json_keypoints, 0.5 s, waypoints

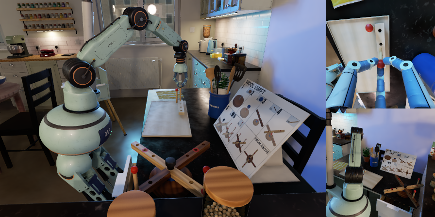R 420 426 168, 1 0 -100, 87 -50 0, 13, tips 0 -14 146, 13 7 146, -13 7 146. Base. Camera 462 -783 527, -12 91 -40, 99 12 -3
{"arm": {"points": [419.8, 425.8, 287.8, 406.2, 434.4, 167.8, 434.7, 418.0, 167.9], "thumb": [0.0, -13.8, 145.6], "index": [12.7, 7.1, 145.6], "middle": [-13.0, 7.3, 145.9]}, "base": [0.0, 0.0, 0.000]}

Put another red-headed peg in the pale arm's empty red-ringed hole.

{"arm": {"points": [388.4, 266.9, 324.1, 380.1, 271.9, 204.1, 397.4, 261.9, 204.2], "thumb": [0.0, 5.2, 134.3], "index": [-10.6, -6.6, 128.4], "middle": [10.9, -6.1, 128.7]}}
